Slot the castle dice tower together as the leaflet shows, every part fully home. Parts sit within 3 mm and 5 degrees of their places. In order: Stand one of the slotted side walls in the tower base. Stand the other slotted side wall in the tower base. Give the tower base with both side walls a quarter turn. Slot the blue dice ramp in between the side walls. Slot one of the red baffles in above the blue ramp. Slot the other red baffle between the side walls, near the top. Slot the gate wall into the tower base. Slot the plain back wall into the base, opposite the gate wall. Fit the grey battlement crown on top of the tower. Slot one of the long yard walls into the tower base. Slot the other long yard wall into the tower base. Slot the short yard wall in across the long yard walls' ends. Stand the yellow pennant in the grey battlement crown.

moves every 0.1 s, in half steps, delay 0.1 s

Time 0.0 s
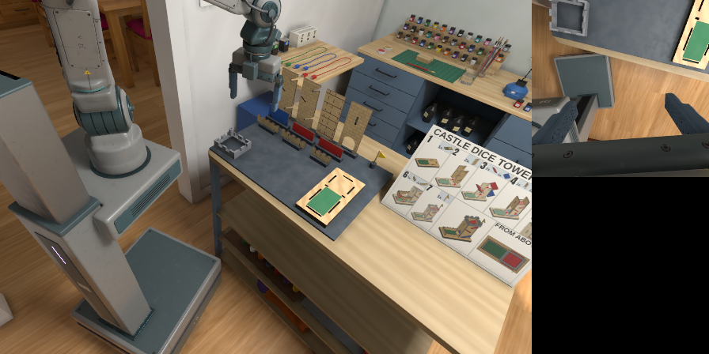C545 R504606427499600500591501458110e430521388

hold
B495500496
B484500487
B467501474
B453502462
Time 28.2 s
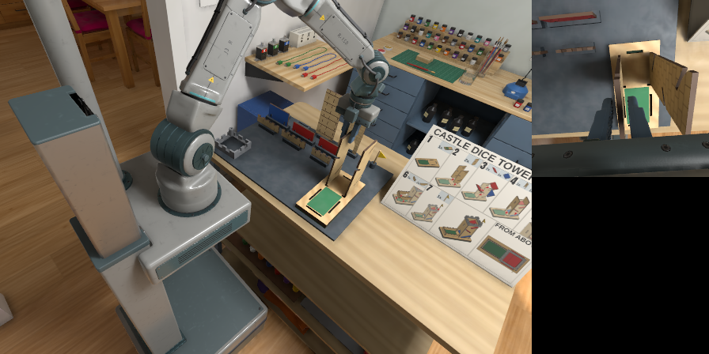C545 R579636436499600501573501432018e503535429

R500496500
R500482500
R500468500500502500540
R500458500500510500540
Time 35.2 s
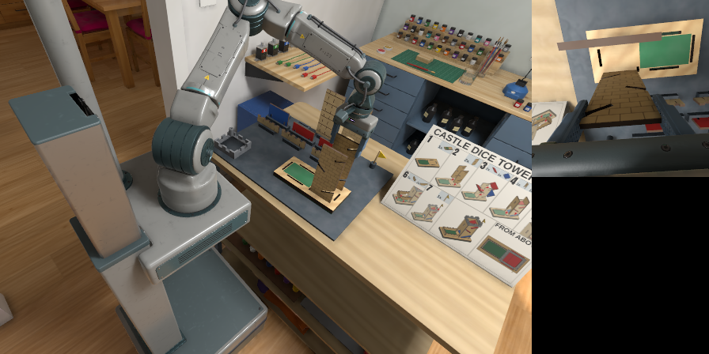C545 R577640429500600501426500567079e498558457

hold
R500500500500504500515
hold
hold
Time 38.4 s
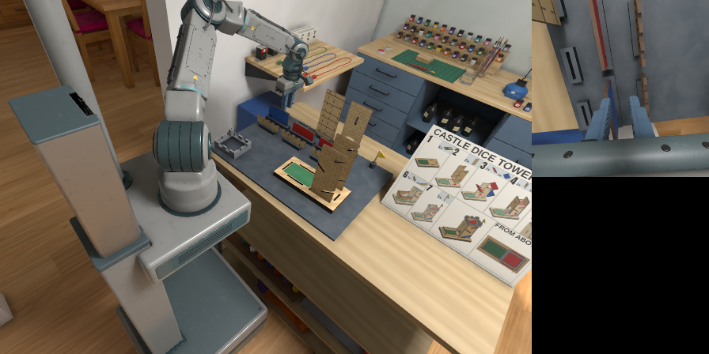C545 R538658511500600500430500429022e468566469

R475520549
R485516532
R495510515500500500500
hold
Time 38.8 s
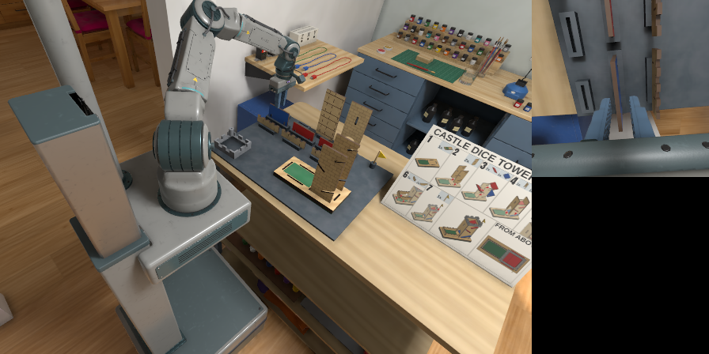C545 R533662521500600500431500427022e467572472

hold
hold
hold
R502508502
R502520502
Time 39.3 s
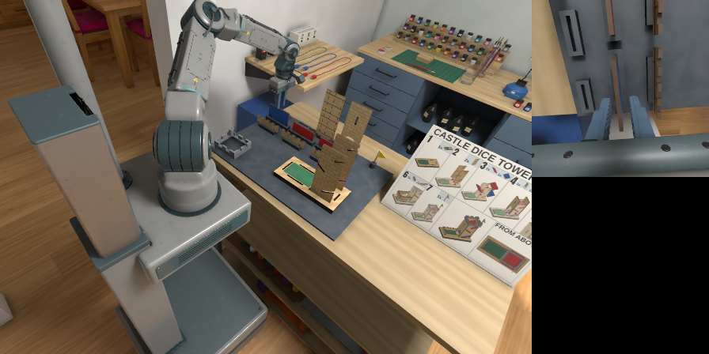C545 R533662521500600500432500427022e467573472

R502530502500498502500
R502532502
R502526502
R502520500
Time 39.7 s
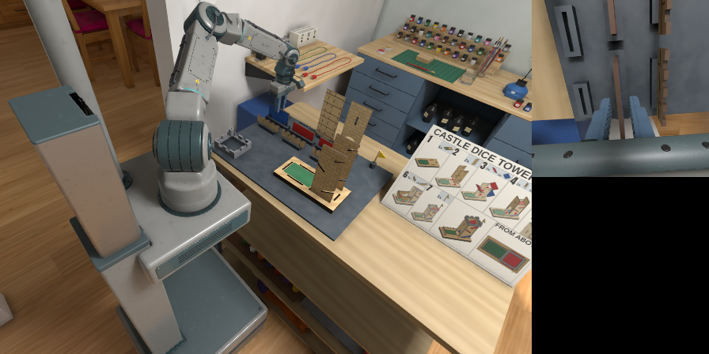C545 R533668521499600500432499426022e468576474

R500514498
R500508498500500500478
R500504500
hold
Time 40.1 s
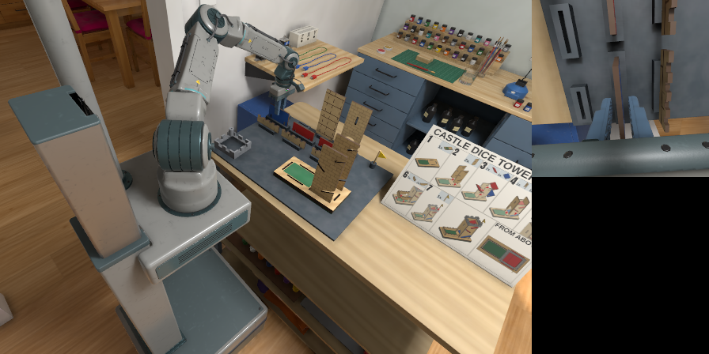C545 R533671521499600500432500426006e469577474

hold
R500498500
R500484500
R500466500
R498460496e487484493
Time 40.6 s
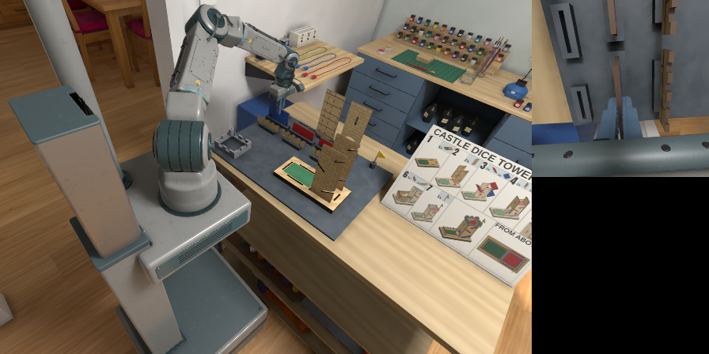C545 R534670521499600500432499426004e469577474

R499464490e485482492
R500458476
R502444464
R514430444
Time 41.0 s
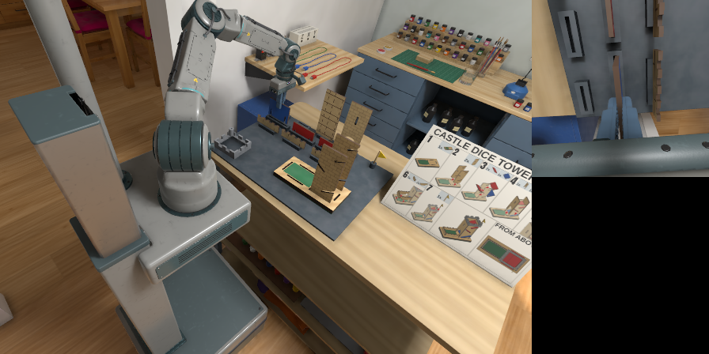C545 R533662519499600500432500426004e467572472

R529422433
R548422425500496500500
R565428425500492500500e527452469
R577440426498484500500e543466473
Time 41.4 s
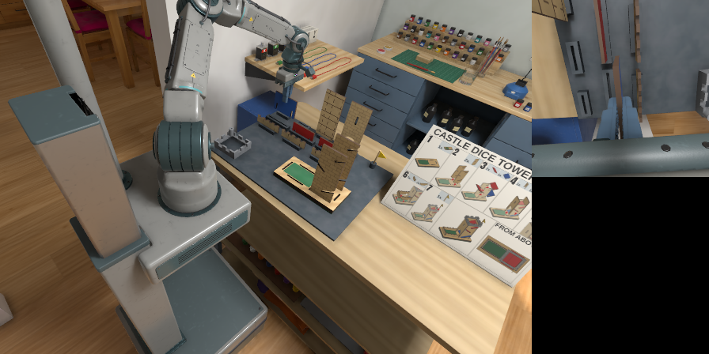C545 R539647507499600501433500426004e467559465

R585450429498474500500e556472476
R593460430500464500500e568478475
R597466432500456500500
R600478433500452498500
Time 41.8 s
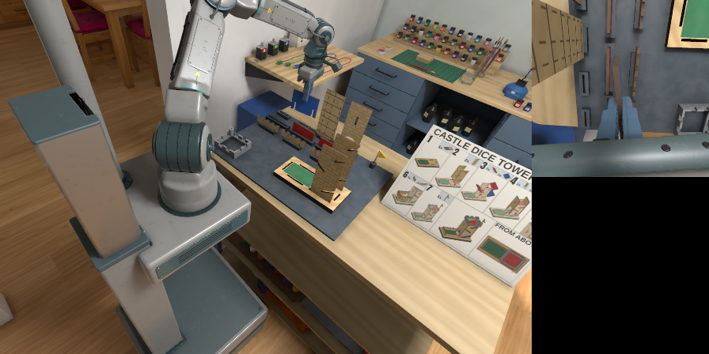C545 R555636492499600500446500416004e478553460

R602486433500450498500
R601494431500448500500
R599498431502448502500e587510471
R595506430506448503500e591514464
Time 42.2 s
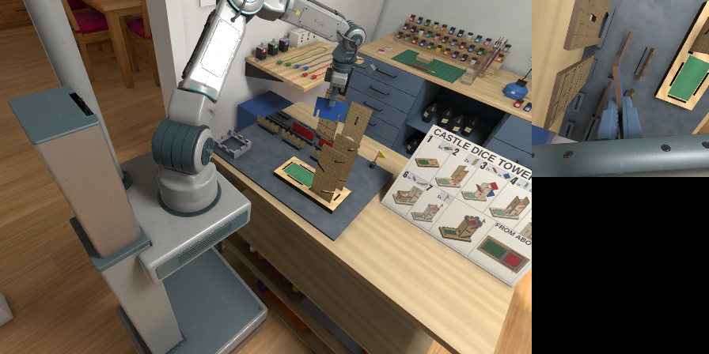C545 R576633478499600500479500402004e495552454

R591510428513448509500e600518453
R583516427522450516500
R577520426529452523500
R564524423537452524500
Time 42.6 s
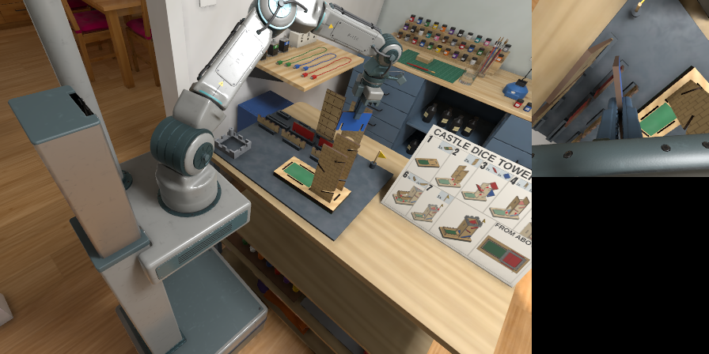C545 R594635464492599507515508401004e515555445

R556528420541452524500
R543530413545456524500
R533534408546458521500
R518536404550462521500
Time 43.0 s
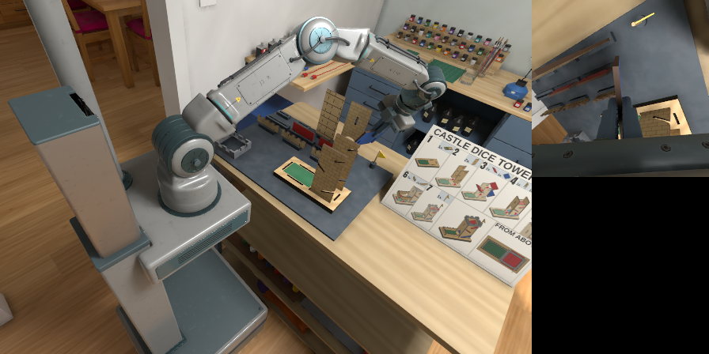C545 R606640448470591527541538417004e539566426

R504536401550468521500e572578400
R487536399549476523500e559576405
R471536398545484525500e542564405
R453536400537490524500e530536400
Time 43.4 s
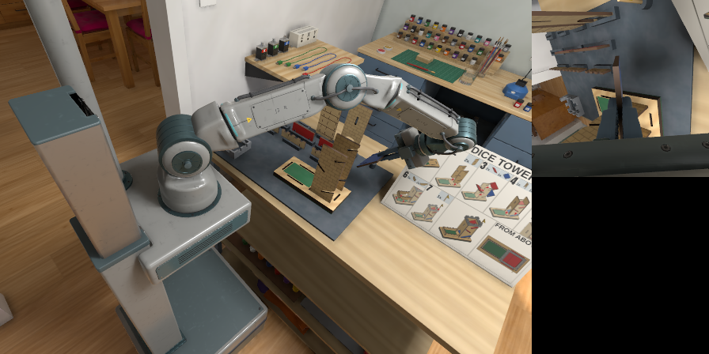C545 R608647428448572546549569447004e554580405

R442534406527496523500e515514412
R438532424516498516500
R438530444509498509500
R451524469502498504500
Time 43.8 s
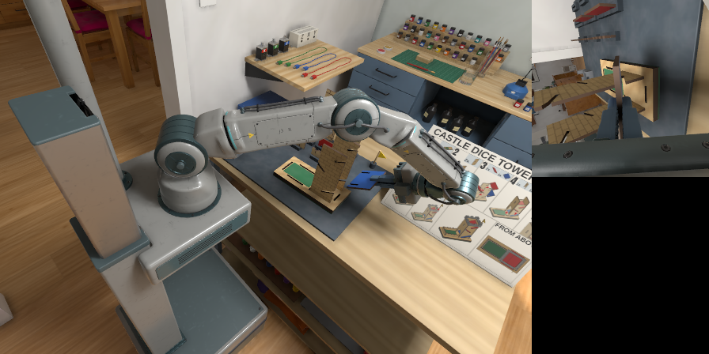C545 R597655409437552557539585465004e557585388

R464518486
R482510498
hold
hold
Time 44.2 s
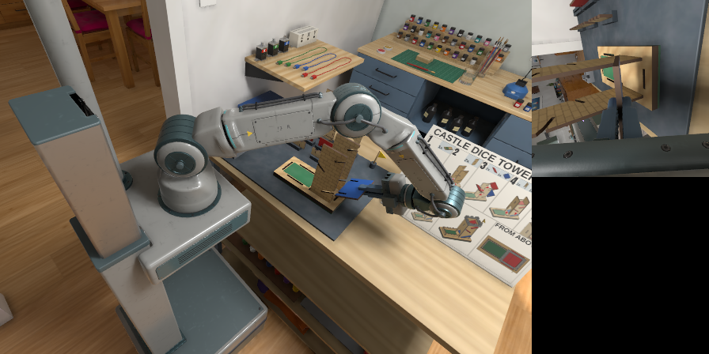C545 R590659405435550558537587467004e556581388

hold
R498500502
R496502504
R493504509
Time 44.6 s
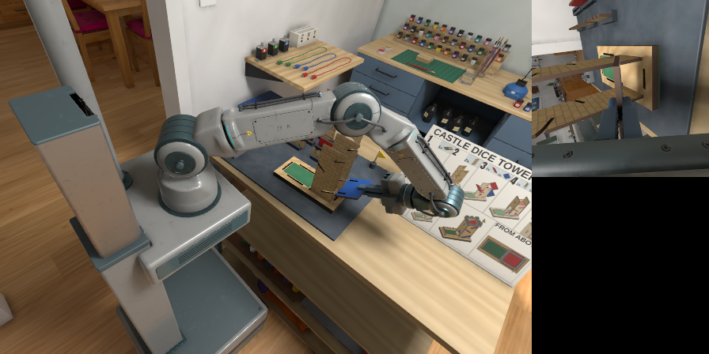C545 R589659405435550557537586466004e556581388

R493504509
R493504509
R493506507
R491506507
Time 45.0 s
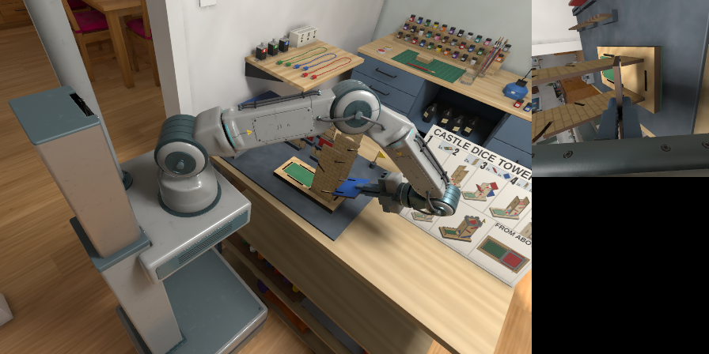C545 R588660407435550557538586466004e556580389

R491506507
R493506507
R493506507
R493506507
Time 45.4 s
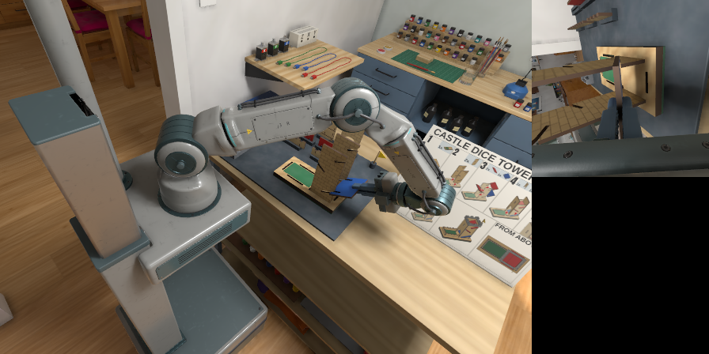C545 R586661408435550557538586466004e556579390

R493504507
R493504507
R493504507
R493506507
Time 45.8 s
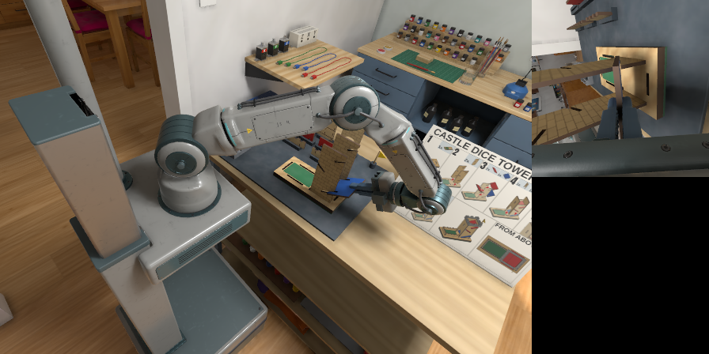C545 R585662409435550557537586466004e555579391

R493506507
R493506507
R493504507
R491506507
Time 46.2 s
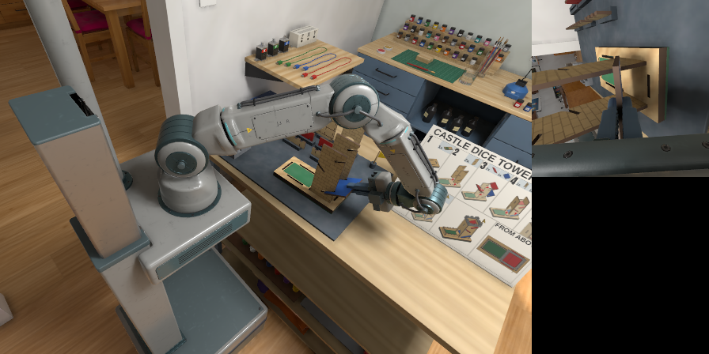C545 R583663411435550557537586466004e555578391

R491506507
R493506507
R493504507
R493506507
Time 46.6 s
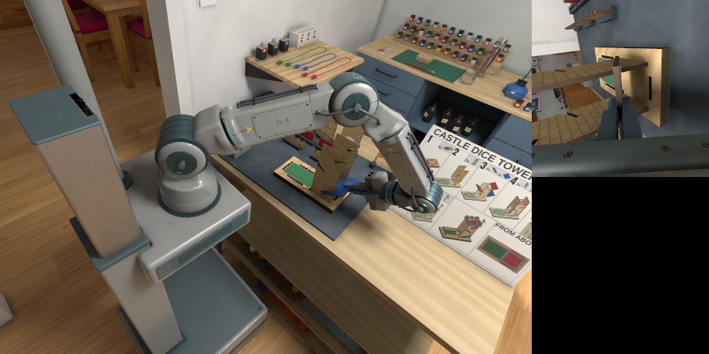C545 R582665412435550557538586466004e555578392

R493506507
R493506507
R493506507
R493506507
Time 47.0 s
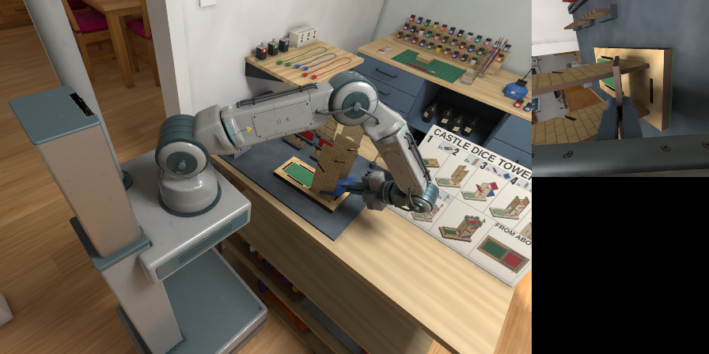C545 R580666413435550557538586467004e555577393

R491506507
R491506507
R493506507
R493506507
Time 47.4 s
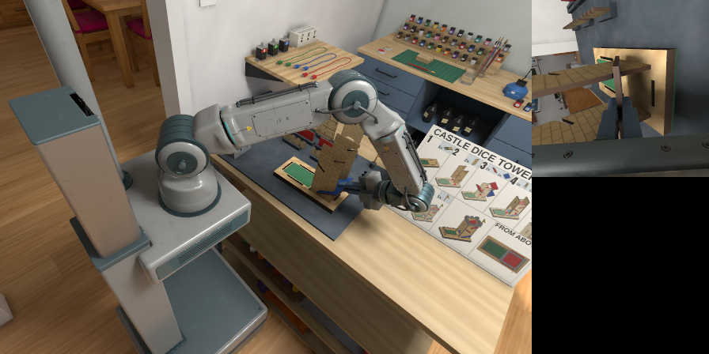C545 R578667415435550557538586467004e555577394

R493506507
R493506507
R493506507
R493506507
